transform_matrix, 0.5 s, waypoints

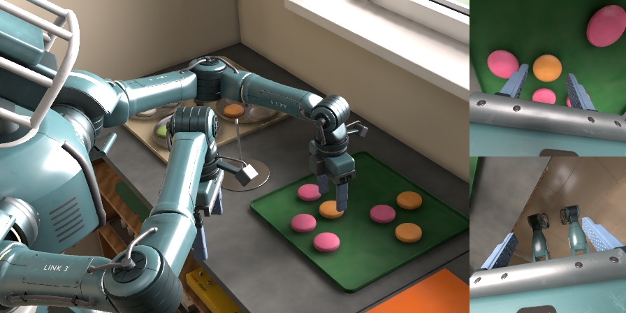R 353 -1 994, 0 0 -100, 0 -100 0, 110. L 528 352 810, 0 -1 -100, 59 -81 1, 64. Base. Camera 668 -983 1824, -21 81 -55, 98 19 -9
right matrix: 1.000 -0.001 0.000 0.353 -0.001 -1.000 0.001 -0.001 0.000 -0.001 -1.000 0.994; gripper: 0.110
left matrix: 0.811 0.586 -0.003 0.528 0.586 -0.811 -0.010 0.352 -0.008 0.007 -1.000 0.810; gripper: 0.064
base: 0.000 0.000 0.000

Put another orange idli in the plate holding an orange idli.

left matrix: 0.810 0.586 -0.001 0.527 0.586 -0.810 -0.012 0.351 -0.008 0.009 -1.000 0.786
